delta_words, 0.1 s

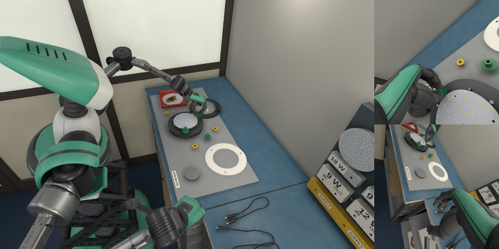R -16 649 290, 1 100 1, 50 -1 87, 47, tips 15 16 125, 24 77 125, 6 78 125, -10 40 66, -21 39 59. L 51 733 909, 0 100 1, -97 0 -26, 6, tips 15 -34 124, 24 -55 125, 6 -56 125, -10 -42 56, -22 -42 51. Base. Camera 1605, -1 67 74, 100 1 0

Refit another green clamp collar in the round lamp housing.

R right 1 down 1 away 1 tipaway 0 open 1t500500500i500499500m500500500r500500500l501500500 L down 12 tipaway 0 close 6t502486496i499505498m499505498r500500500l501501501 B500500500
